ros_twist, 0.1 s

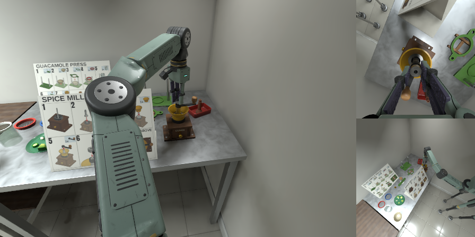R 845 -86 200, 0 0 -100, 85 53 0, 24. Base. Head -7 37. Camera 242 -11 542, 80 -10 -60, -12 -99 0

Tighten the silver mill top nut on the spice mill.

twist: {linear: {x: 0.000, y: 0.000, z: 0.000}, angular: {x: 0.00, y: 0.00, z: 0.00}}
gripper: {position: 0.014}
cmd_vel: {linear: {x: 0.000, y: 0.000}, angular: {z: 0.00}}
head: {pan: 0.00, tilt: 0.00}
